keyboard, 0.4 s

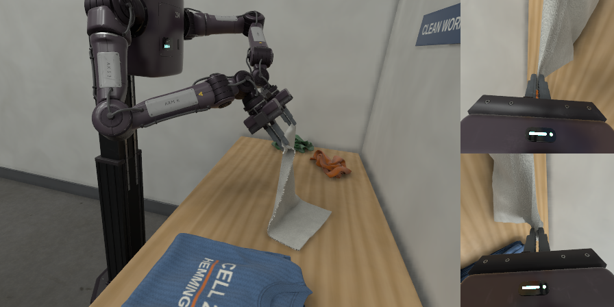R 173 256 789, 65 73 -20, 70 -68 -21, 5. L 249 254 1025, 65 73 -20, -70 68 21, 4. Base. Camera 1372, 2 36 93, 100 -7 0

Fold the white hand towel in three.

R> a40 f40 w12 i1 j2 x2 L> a40 f40 w12 i1 j2 x4
